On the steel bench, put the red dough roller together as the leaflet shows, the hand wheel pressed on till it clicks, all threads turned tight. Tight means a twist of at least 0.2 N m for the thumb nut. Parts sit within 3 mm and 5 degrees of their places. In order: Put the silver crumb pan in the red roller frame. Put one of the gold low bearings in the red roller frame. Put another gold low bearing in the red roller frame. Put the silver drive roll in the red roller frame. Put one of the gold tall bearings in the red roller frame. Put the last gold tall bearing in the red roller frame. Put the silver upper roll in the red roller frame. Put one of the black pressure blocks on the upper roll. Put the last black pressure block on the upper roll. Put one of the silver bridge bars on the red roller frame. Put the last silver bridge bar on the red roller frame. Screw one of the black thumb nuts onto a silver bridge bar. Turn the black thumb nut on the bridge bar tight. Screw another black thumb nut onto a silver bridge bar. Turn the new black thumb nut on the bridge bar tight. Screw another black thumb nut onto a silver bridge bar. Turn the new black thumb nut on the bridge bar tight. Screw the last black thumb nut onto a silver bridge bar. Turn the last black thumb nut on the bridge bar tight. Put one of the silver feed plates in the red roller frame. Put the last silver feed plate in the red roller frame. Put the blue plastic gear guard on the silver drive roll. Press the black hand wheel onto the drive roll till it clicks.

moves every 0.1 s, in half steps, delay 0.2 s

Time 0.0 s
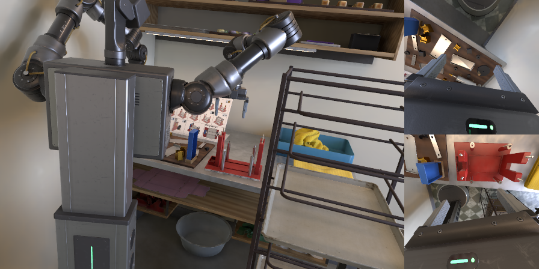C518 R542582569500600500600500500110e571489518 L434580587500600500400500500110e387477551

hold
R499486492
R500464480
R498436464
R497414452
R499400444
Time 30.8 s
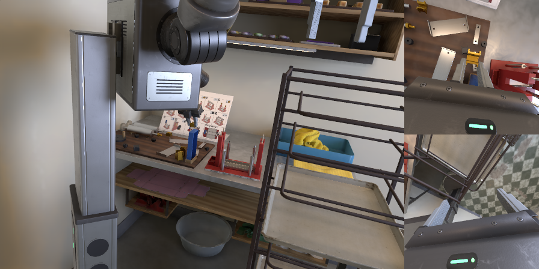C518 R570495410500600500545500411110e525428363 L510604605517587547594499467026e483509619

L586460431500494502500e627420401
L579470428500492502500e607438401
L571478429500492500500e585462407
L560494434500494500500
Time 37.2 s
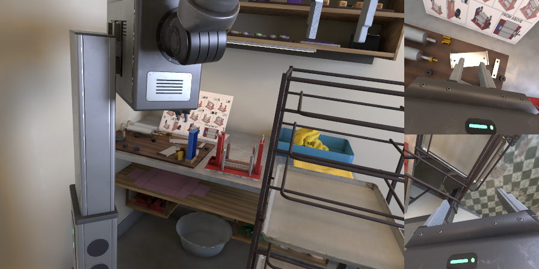C518 R570495409500600500545500411110e525428363 L483617647514582556597501474033e432513628

L443562576504502496500
L448556565e477526492
L457548554e491524495
L470534541
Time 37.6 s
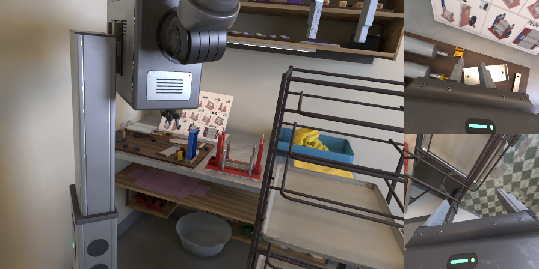C518 R570495410500600500545500411110e525428363 L473628660515580558597501474033e425517626

L481520528502502498500
L488510517
L497504506500500500500
hold
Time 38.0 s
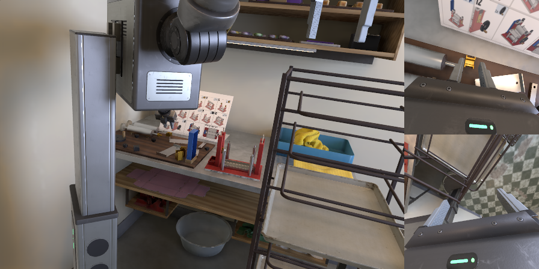C518 R570495409500600500545500411110e525428363 L467633667516580558596500473033e425520625

hold
hold
hold
L502514498
L504530496
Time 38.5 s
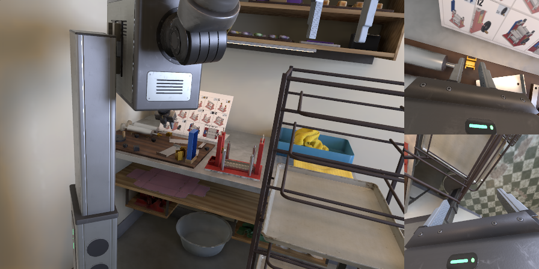C518 R570495409500600500545500411110e525428363 L468633667516580558596500473033e425520625

L504542496
L504544498e520538494
L500538500e511534493
L498528500
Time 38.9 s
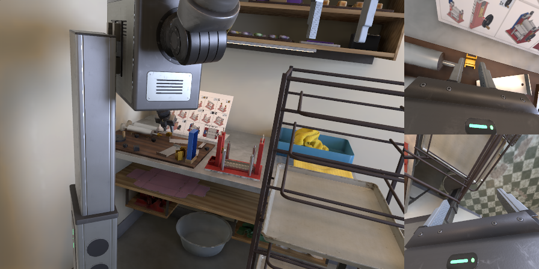C518 R570495409500600500545500411110e525428363 L469641667516580558596500473033e429525625

L500514498
hold
hold
L500498500500500500467
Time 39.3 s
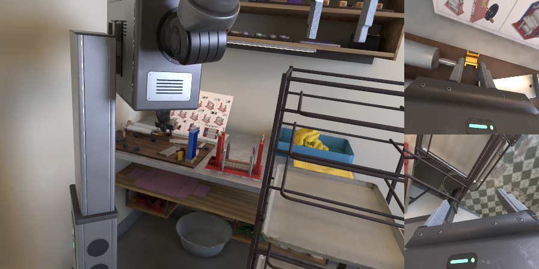C518 R570495409500600500545500411110e525428363 L468644666516580558596500473033e430529624

hold
L500500502
hold
hold
hold
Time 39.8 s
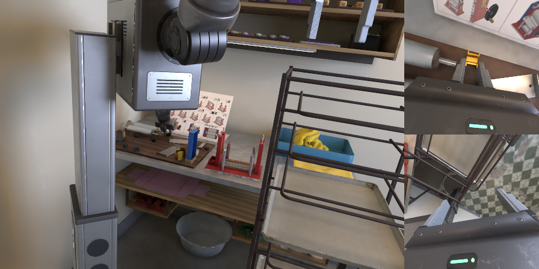C518 R570495409500600500545500411110e525428363 L468644667516580558596500473026e430529624

L507482493
L517462484
L539448466
L561448448
L578448434
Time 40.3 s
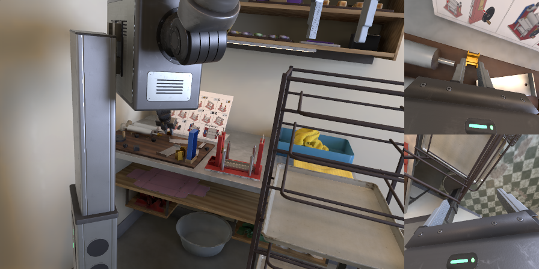C518 R570495410500600500545500411110e525428363 L470639665516580558596500473026e428525625

L582452432
L584454430e549496505
L584458430500498500500
L584458430
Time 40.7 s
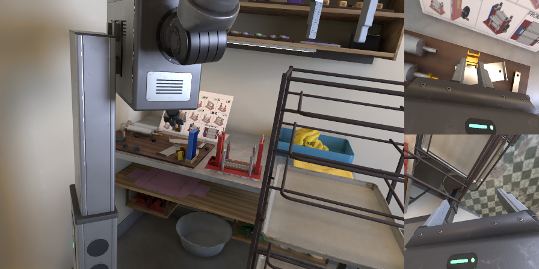C518 R570495409500600500545500411110e525428363 L487628650516580558596500473026e433523626

L584458430
L586458429
L587460427e615518485
L585464427e626514476
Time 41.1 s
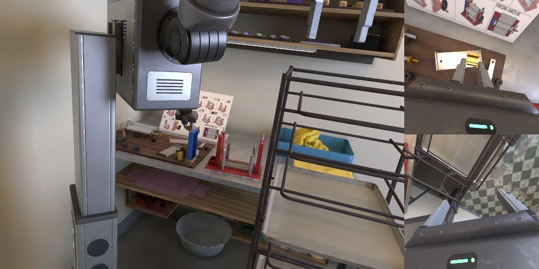C518 R570495409500600500545500411110e525428363 L502621638516580558597500474026e449525626

L587462427e642494468
L587462425e653472459
L585464427e654454449
L583464428e647444437
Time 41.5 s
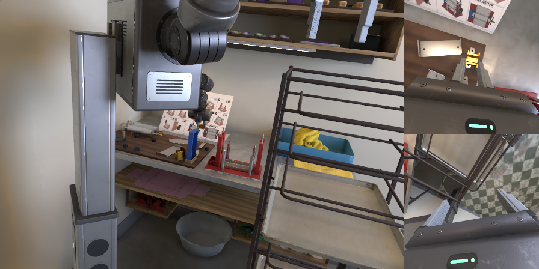C518 R570495410500600500545500411110e525428363 L521612622516580558596499474026e475524620

L583464428e634444429
L585464425e625440419
L583466428e612440413
L585466427e605432403
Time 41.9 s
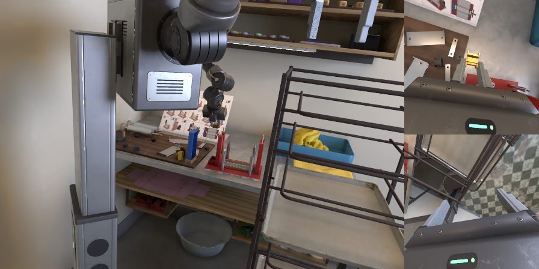C518 R570495409500600500545500411110e525428363 L538605608515580558597500474026e501513607

L585468425e594434396
L587470425e584448395
L585470425e563466405
L585474425e553486410
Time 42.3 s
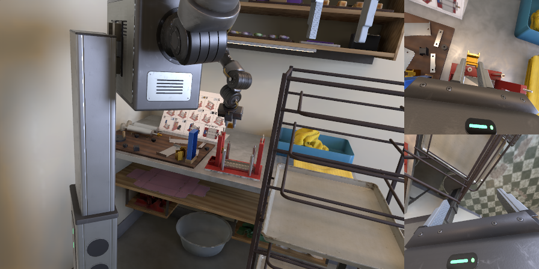C518 R570495409500600500545500411110e525428363 L555599594515580558597500474026e521501588

L585478425e549484403
L584484430e545494401
L578488434e535506410
L567500441e527520423
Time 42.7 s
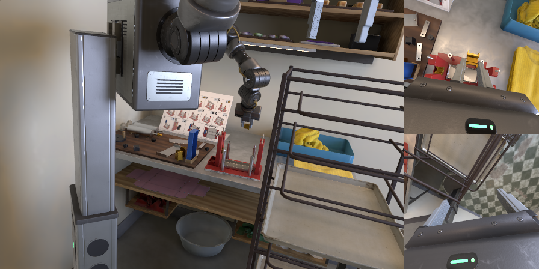C518 R570495409500600500545500411110e525428363 L570595581515580558597501475026e531498569

Re498500500 L554516453e520536436
L533530473e510544461
L515538490e506544477
L502534500
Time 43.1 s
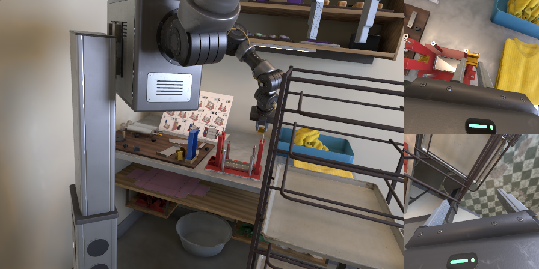C518 R570495409500600500545500411110e525428363 L583597570515580558597501475026e535504556

L498524502
L498510500
hold
hold
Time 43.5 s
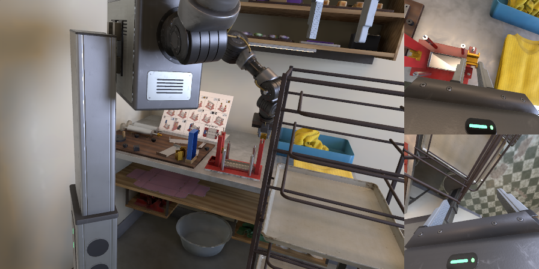C518 R570495410500600500545500411110e525428363 L584603570515580558597500474026e535508555

hold
hold
hold
hold
L500500500
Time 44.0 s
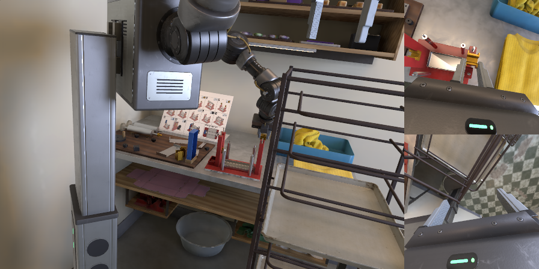C518 R570495409500600500545500411110e525428363 L584603570515580558597500474026e535508555

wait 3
L498508498
L498518496
L498522496
L500522498
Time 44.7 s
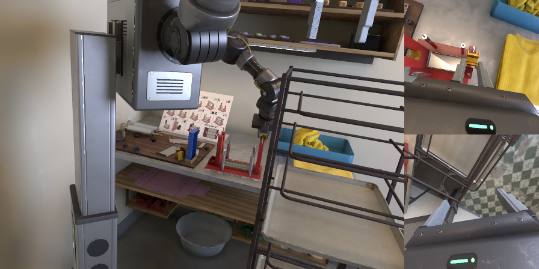C518 R570495409500600500545500411110e525428363 L584604569515580558597500474026e535510555

L502530500
L500544500e495548494
L500560498e493564489
L500570500e489576487
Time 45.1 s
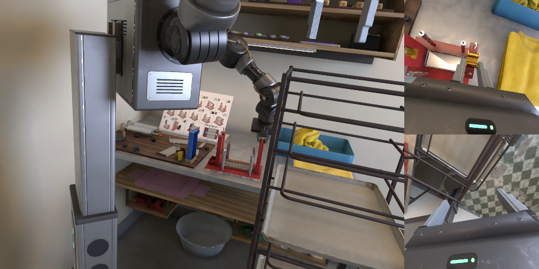C518 R570495409500600500545500411110e525428363 L584609569515580558597500474026e534516553

L500570500e486574483
L500562500e486566483
L500546500e488550485
L500530498e493534487
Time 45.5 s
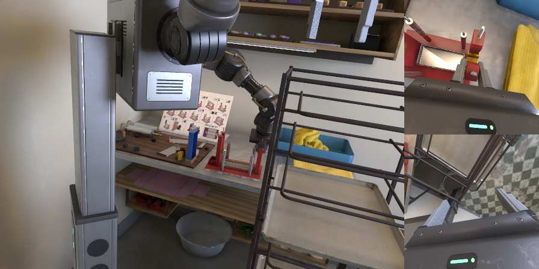C518 R570495409500600500545500411110e525428363 L584623569515580558597501475026e532530550

L500514500e497518494
hold
L500500500
hold
